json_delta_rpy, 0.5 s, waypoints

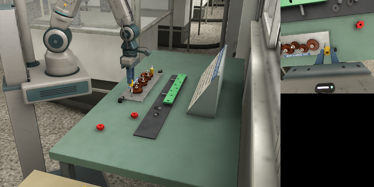R 347 -171 106, 0 0 -100, -66 -75 0, 21. Base. Camera -75 -1343 632, 34 84 -43, 93 -37 0

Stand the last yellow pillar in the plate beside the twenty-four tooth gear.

{"arm": {"position": {"x": 7.4, "y": 8.0, "z": -11.5}, "rotation": {"roll": 0.2, "pitch": -0.2, "yaw": 0.0}, "grip": 0.00}}
